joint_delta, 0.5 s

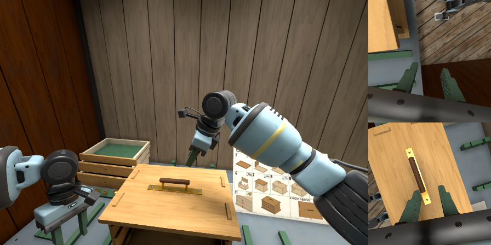R joints 104 3 -61 67 80 -94 -25, 549 64 354, 16 37 -92, 99 -8 13, 34. L joints 133 71 -123 118 105 -86 -63, 352 359 197, -17 -5 -98, -95 27 15, 45. Torso joints 493. Base. Head 10 19. Camera 138 16 620, 93 16 -32, 17 -99 0

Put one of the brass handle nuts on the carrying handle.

R502499500500500499501500 L367409508350379633493500 T499 B500500500
